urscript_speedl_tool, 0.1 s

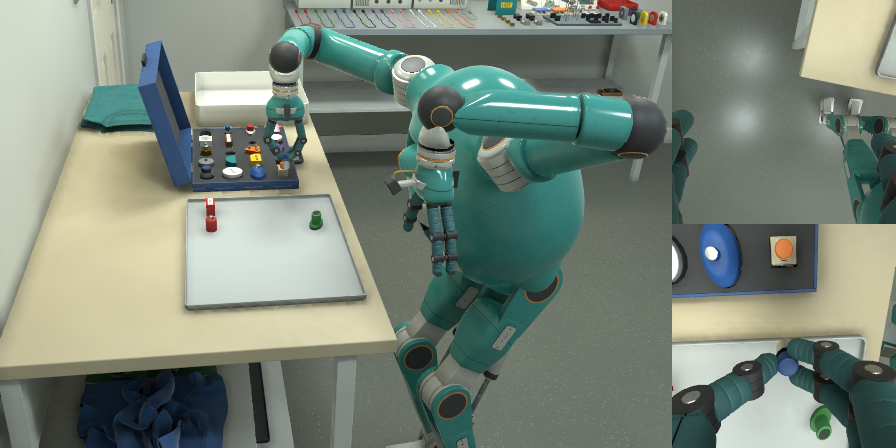R -95 711 1711, 1 100 -1, 98 -1 17, 6, tips 0 -12 145, 12 11 146, -12 11 146. L 172 615 1111, -1 100 0, -30 0 95, 126, tips 0 75 145, 12 -74 147, -12 -74 147. Base. Camera 827, 2 46 89, 100 -4 0

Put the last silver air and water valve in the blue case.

speedl(in_tool([0.280, -0.058, -0.004, -0.04, -0.04, 0.00]), a=5) # right
rq_move(255) # right
set_thumb([0.000, 0.000, 0.000]) # right
set_index([0.000, 0.000, 0.000]) # right
set_middle([0.000, 0.000, 0.000]) # right
speedl(in_tool([0.000, 0.000, 0.000, 0.00, 0.00, 0.00]), a=5) # left
rq_move(0) # left
set_thumb([0.000, 0.000, 0.000]) # left
set_index([0.000, 0.000, 0.000]) # left
set_middle([0.000, 0.000, 0.000]) # left
set_base([0.000, 0.000, 0.00])
